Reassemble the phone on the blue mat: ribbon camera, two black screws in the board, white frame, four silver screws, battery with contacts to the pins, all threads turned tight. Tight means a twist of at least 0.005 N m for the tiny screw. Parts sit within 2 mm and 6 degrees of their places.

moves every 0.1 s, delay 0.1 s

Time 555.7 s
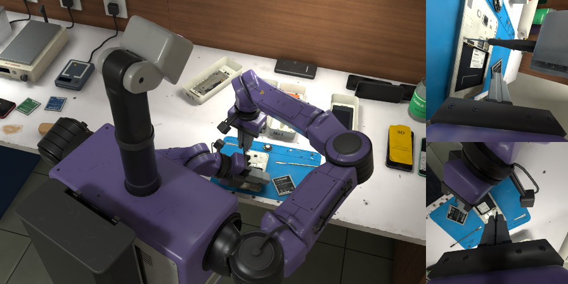C549 R520771484500600500424500565007e566701416 L536784466588547507547412495000e405774471

R501501499500573500500
R500501499500574500500
R500501499500574500500
R500501499500573500500
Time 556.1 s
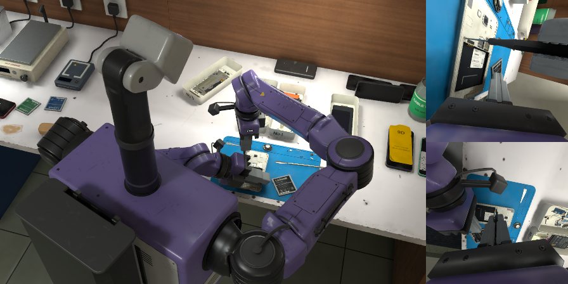C549 R520771484500600500500500600007e567705415 L536784466588547507547412495000e405773471

R500501499500573500500e503514498
R500501499500573500500
R499501499500573500500
R499501499500573500500
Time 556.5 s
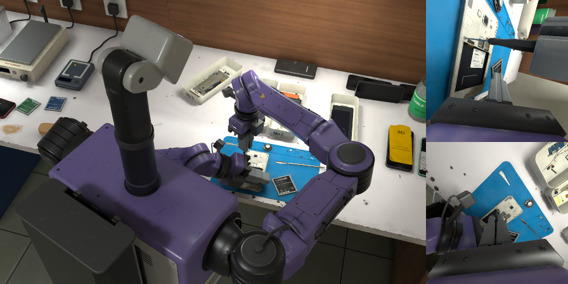C549 R520771483500600500578500563007e568709415 L536784466588547507547412495000e405774471

R499501500500573500500
R499501500500573500500e500520499
R499502500500573500500
R499503500500573500500
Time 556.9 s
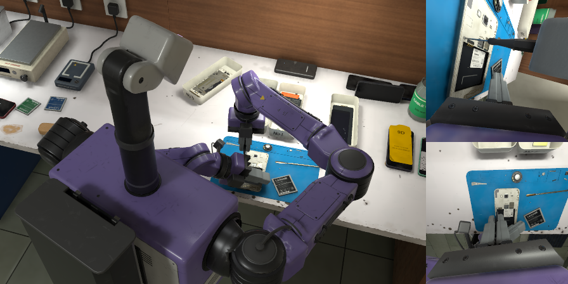C549 R519771483500600500598500480007e568714415 L536784466588547507547412494000e405773471

R499503500500573500500
R499504501500573501500
R500504501500573501500
R500505501499573501500
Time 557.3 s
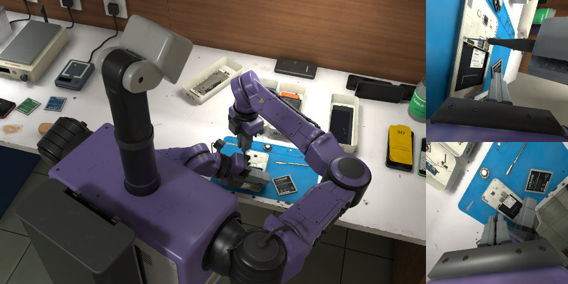C549 R519771483501600501546500411007e567720415 L536784466588547507547412494000e405773471

R500505501499573501500
R500505501500573500500
R500505501500573500500
R501505501500573500500
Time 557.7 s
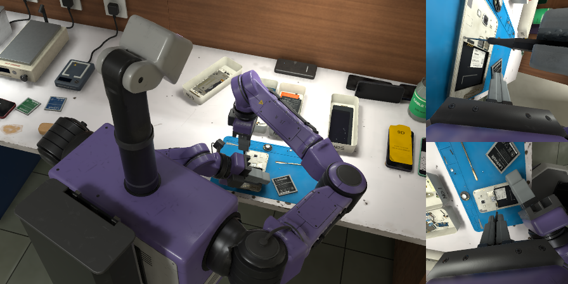C549 R519771484500600500461500408007e566726415 L536784466588547507547412494000e405773471

R501505501500573501500
R501505500500569501500
R501505500500549501500
hold
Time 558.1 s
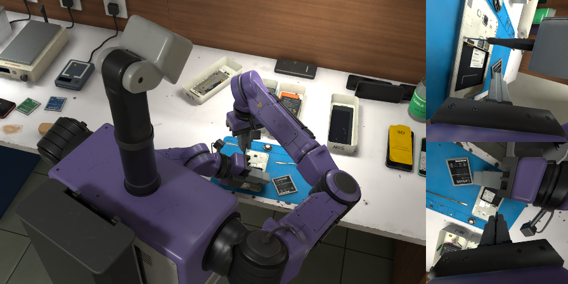C549 R519771484501600500404501472007e564732415 L536784466588547507547412494000e405773471

hold
hold
hold
R500501500
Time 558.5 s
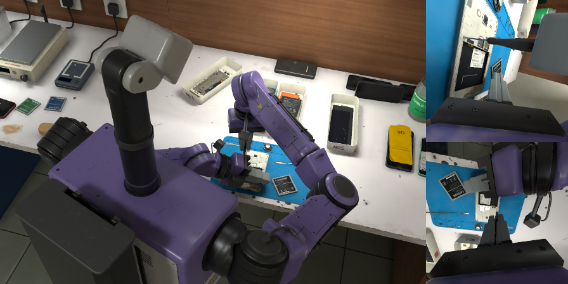C549 R519771484500600500400500493007e563734415 L536784466588547507547412494000e405773471

R500497500
R500496500500494500500
R500495500500486500500
R499497499500466500500
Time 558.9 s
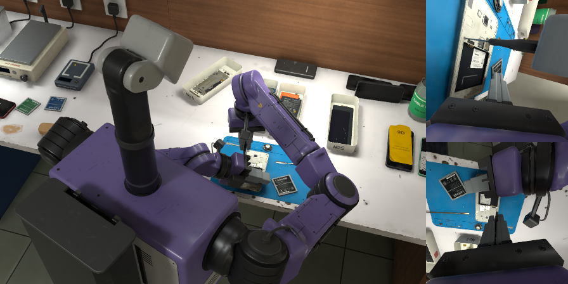C549 R519770484500600500400500492007e563734415 L536784466588547507547412495000e405773471

R499498500500447500500
R500499500500433500500e505485501
R500500500500429500500
R500500499500429500500
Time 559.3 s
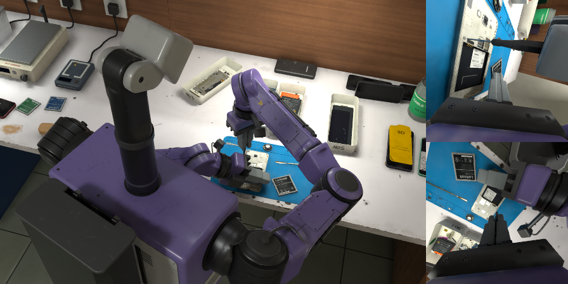C549 R519769484500600500419500442007e565729415 L536784466588547507547412495000e405773471

R499500499500429500500
R499500499500429500500
R500500499500428500500
R501499499500428500500
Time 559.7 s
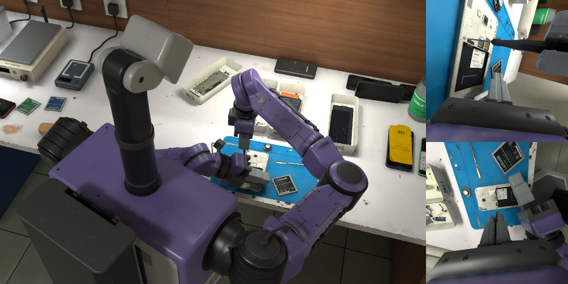C549 R519769484500600500492500400007e567723415 L536784466588547507547412495000e405773471

R501499499500428500500
R500500499500429501500
R500500499500429501500
R501500500500429500500e501486500
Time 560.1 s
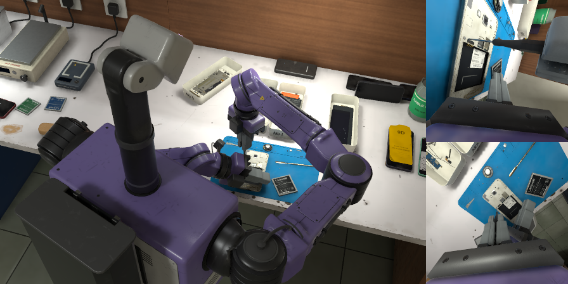C549 R519769483500600500571500430007e568716415 L536784466588547507547412495000e405773471

R501500500500428500500
R501500500500428500500
R501499500500428501500
R501499500500428501500
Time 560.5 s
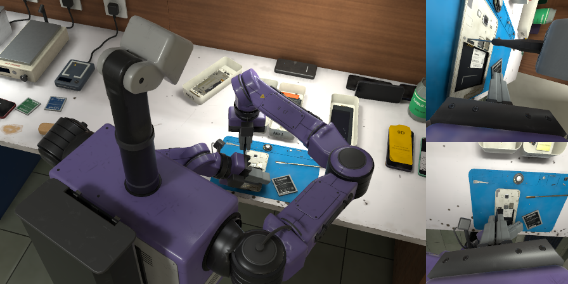C549 R519769483500600500600500509007e568711415 L536784466588547507547412495000e405774471

R501500500500428500500
R500500501501428500500e499489500
R500500501500429500500
R500499501500429500500
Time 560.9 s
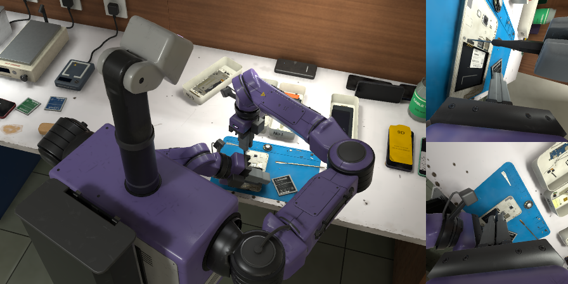C549 R520769483500600500557500582007e568706415 L536784466588547507547412495000e405774471

R500500500500428500500
R500500501500428500500e498491500
R500500501500428500500
R500500501500429500500
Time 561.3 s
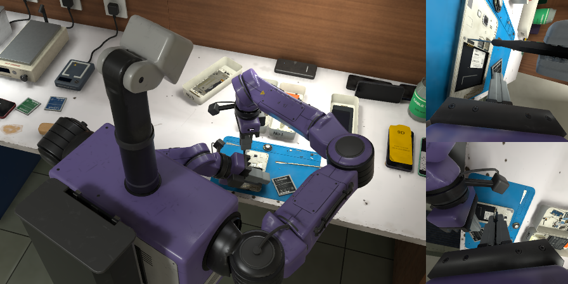C549 R520769484500600500474500597007e567702415 L536784466588547507547412495000e405773471

R500501500500432500500
R499502500500452500500
R499503500499479500500
R500503500500518500500
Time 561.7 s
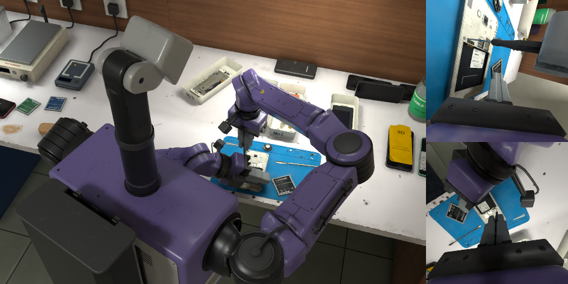C549 R520770484500600500413500549007e566700415 L536784466588547507547412495000e405774471

R501503500500547500500e503509499
R501502499500566500500
R500501499500571500500
R500501499500573500500
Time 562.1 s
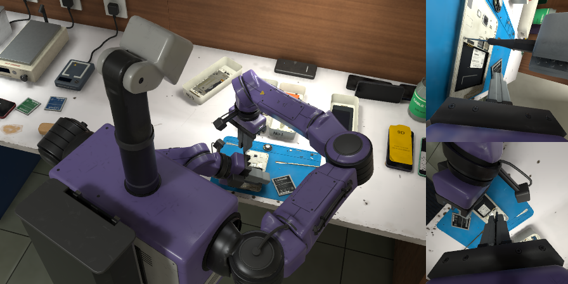C549 R520771484500600500438500579007e567702416 L536784466588547507547412495000e405774471

R500501499500573500500e504513498
R500501499500573500500
R500501499500573500500
R500501499500573500500
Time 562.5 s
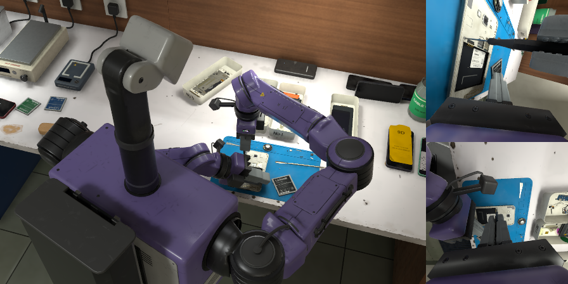C549 R520771484500600500522500598007e567706415 L536784466588547507547412495000e405773471

R499501499500573500500
R499501499500573500500
R499501499500573500500e501517500 Le501500500
R499501500500573500500
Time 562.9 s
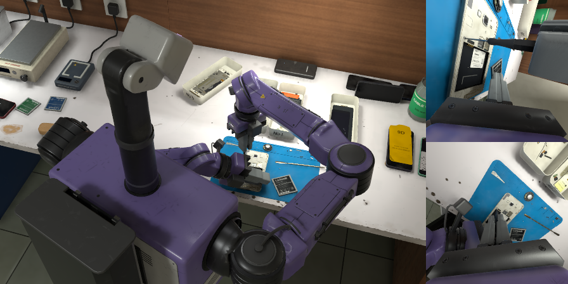C549 R520771483500600500589500545007e568709415 L536784466588547507547412495000e405773471

R499501500500573500500
R499502500500573500500
R499502500500573500500
R499503500500573500500
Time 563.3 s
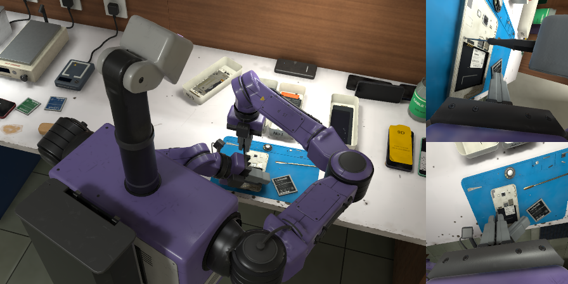C549 R519771483500600500591500459007e568715415 L536784466588547507547412495000e405773471

R499504501499573500500
R500504501499573500500e496522500
R500505501499573501500
R500505501500573501500
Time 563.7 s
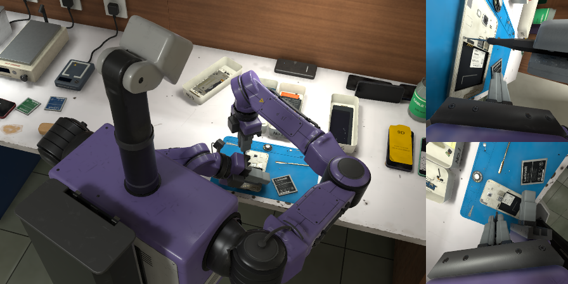C549 R519771484500600500526500403007e567721415 L536784466588547507547412494000e405773471

R500505501500573500500
R500505501500573500500
R501505501500573500500
R501505501500573501500
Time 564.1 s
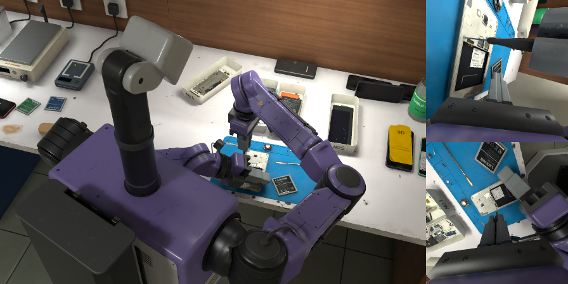C549 R519771484501600500442500419007e566728415 L536784466588547507547412494000e405774471

R501505500500569501500
R501505500500549501500
hold
R500505500500508500500
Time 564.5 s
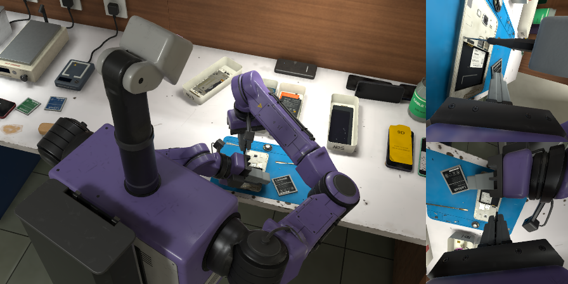C549 R519771484500600500401500486007e564734415 L536784466588547507547412494000e405774471

hold
hold
hold
hold
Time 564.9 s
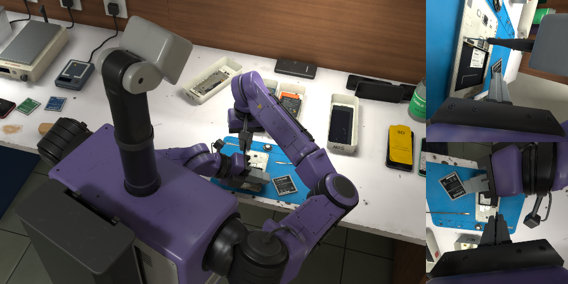C549 R519771484500600501400500494007e563734415 L536784466588547507547412494000e405774471

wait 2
R500501500
R500497500499498500500
R500496500499493500500
R500495500500485500500
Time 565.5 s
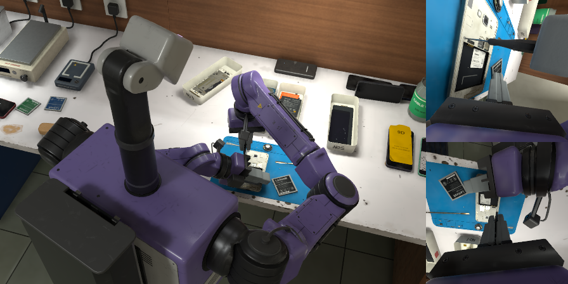C549 R519770484500600500400500493007e563734415 L536784466588547507547412495000e405774471

R499497500500466500500
R499498500500448500500
R500499500500435500500
R500500500500431501500
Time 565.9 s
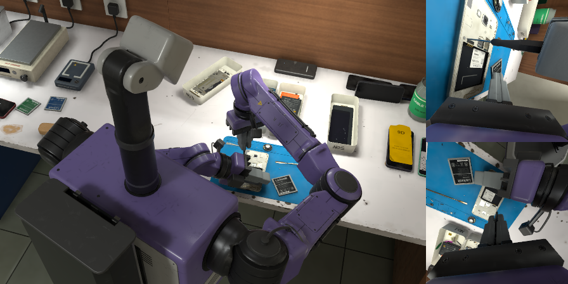C549 R519769484500600500413500451007e564730415 L536784466588547507547412495000e405774471

R500500499500429501500
R499500499500429500500
R500499499500429500500
R500500499500430500500e503485500
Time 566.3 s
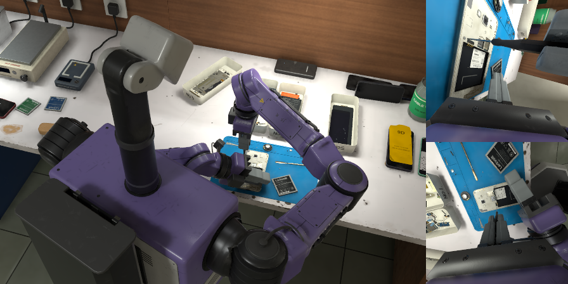C549 R519769484500600500480500402007e567724415 L536784466588547507547412495000e405774471

R500500499500430500500
R500500499500429500500
R501499499500429500500
R501499499500429500500
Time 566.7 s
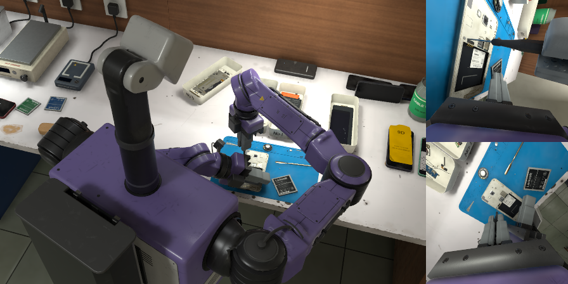C549 R519769483500600500561500421007e567718415 L536784466588547507547412495000e405773471

R501500499500430501500
R501500500500429501500
R501500500500429500500e500488500
R501499500500429500500
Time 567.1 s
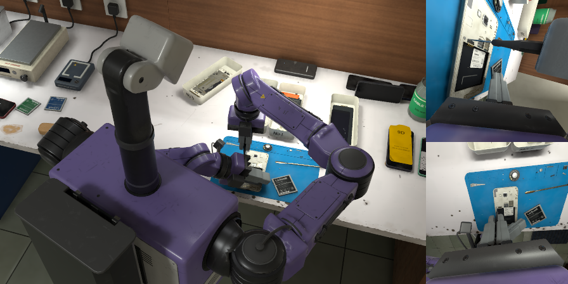C549 R520769483500600500600500495007e568712415 L536784466588547507547412495000e405773471

R500500500500429500500
R500500501500429500500
R500501501500429501500
R500502500500433501500
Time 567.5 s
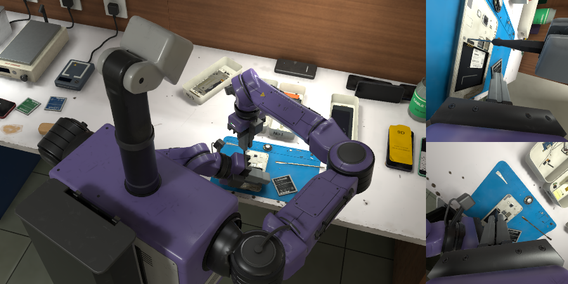C549 R520769483500600500569500572007e568708415 L536784466588547507547412495000e405774471

R501502500500453501500
R500503500500480500500
R500503500500518500500
R500502499500547500500e501513501
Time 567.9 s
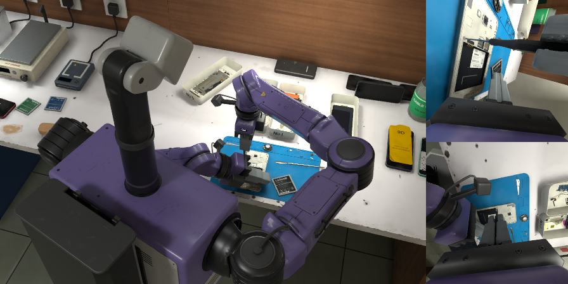C549 R520770484500600500526500597007e567705415 L536784466588547507547412495000e405774471

R500501499500566500500
R500501499500571500500
R499502500500572500500
R499501500500572500500
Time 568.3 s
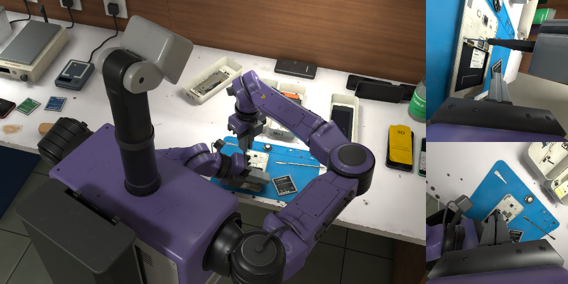C549 R520771483500600500585500552007e568709415 L536784466588547507547412495000e405774471

R499501500499573500500
R499501500500573500500
R499502500500573500500e499518500
R499502500500572500500
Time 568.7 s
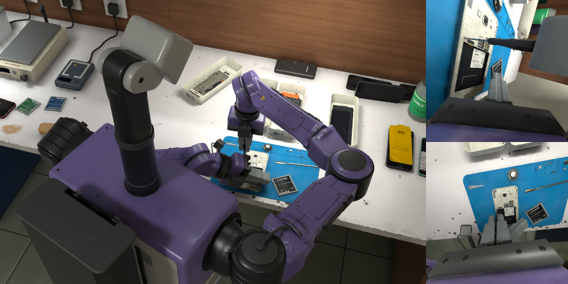C549 R519771483500600500595500467007e568713415 L536784466588547507547412495000e405774471

R499503500500572500500
R499504501499572500500
R499504501499573500500
R500505501499573501500
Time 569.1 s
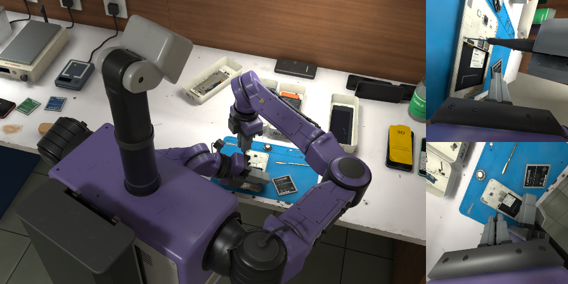C549 R519771484500600500536500407007e568719415 L536784466588547507547412494000e405773471

R500505501500573501500e496523499
R500505501500573501500e495524499
R500505501500572500500e494526498
R501505501500572500500e493524499
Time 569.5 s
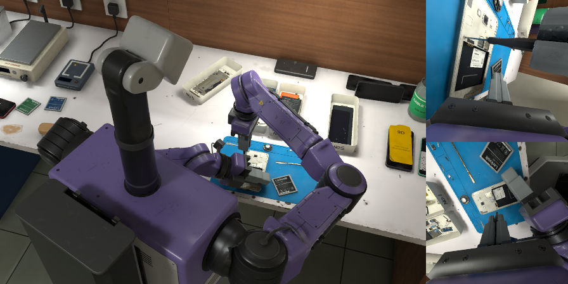C549 R519771484500600500450500413007e566726415 L536784466588547507547412494000e405773471

R501505501500572501500
R501505500500569501500
R501505500500549501500
hold
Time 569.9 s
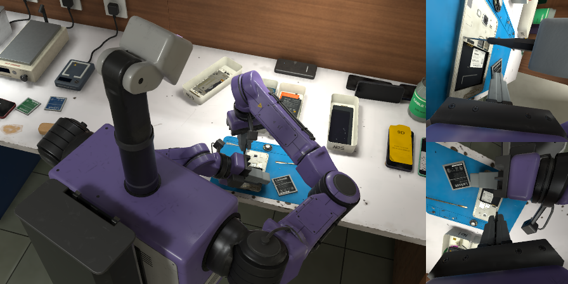C549 R519771484500600500402500480007e564733415 L536784466588547507547412494000e405774471

hold
hold
R500505500499500500500
hold
hold
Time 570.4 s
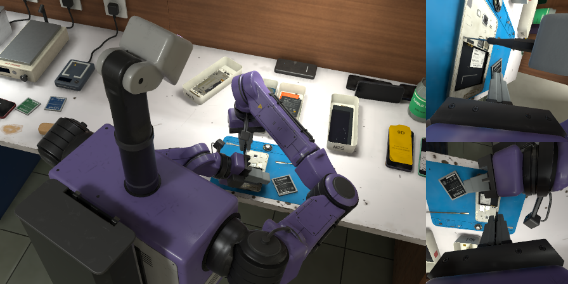C549 R519771484500600501400500493007e563735415 L536784466588547507547412494000e405774471

hold
R500502500
R500499500
R500496500
R500494500500496500500
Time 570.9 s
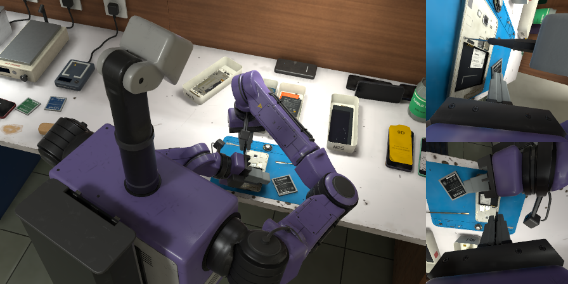C549 R519771484500600500400500493007e563734415 L536784466588547507547412495000e405774471

R501494502500478500500 L501500501
R502496503500458500500 L502500503
R503497505500443500500 L504500505
R503497505500438500500 L504500506
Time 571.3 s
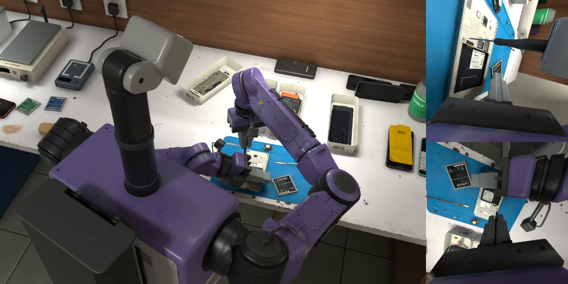C549 R520769485500600500407500463007e564731415 L536784467588547507547412494000e405774472

R503497505500437500500 L504500506
R504497505501437501500 L503500506
R507498506503437503500 L505500508
R511499507506437507500 L506500510
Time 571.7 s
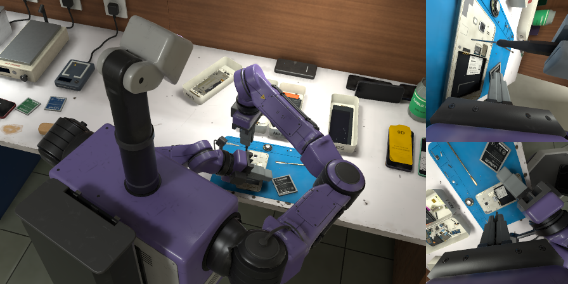C549 R521768487500600500459500409007e565724416 L538784469588547507547412495000e407773473

R515500508509437509500 L508500511
R518501507512437511500 L508500512
R518501507515437511500 L508500512
R518502507518438510500 L507500512
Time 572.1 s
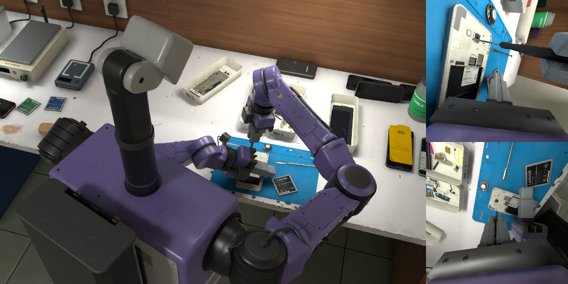C549 R526768489486599506533510406007e570723412 L540785473588547507547412495000e409772474

R517503507521439509500 L507500512
R517504507524440508500e511512482 L507500511
R517504507527441506500e509513484 L507500511
R517504507530442505500 L507500511
